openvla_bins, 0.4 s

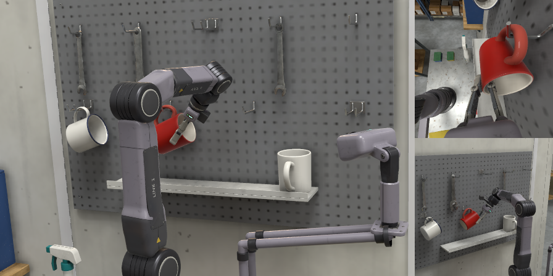R -77 -3 1721, -49 69 54, 27 -47 84, 6. Camera 1791, -6 -98 -21

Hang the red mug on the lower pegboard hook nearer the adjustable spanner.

126 132 130 132 121 141 1
